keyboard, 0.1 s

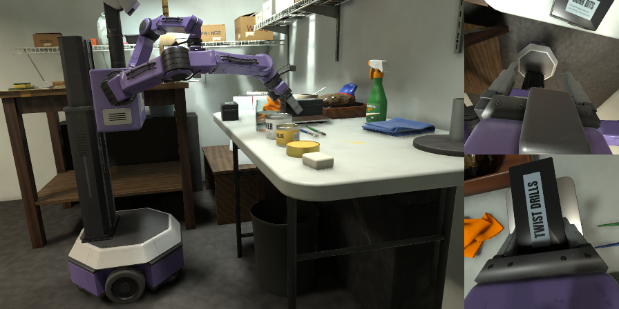R 235 158 1320, 60 79 12, 19 1 -98, 74. L -160 16 1552, 0 100 0, 18 0 -98, 94. Camera 952, -1 24 97, 100 4 0

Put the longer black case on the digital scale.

R> x6
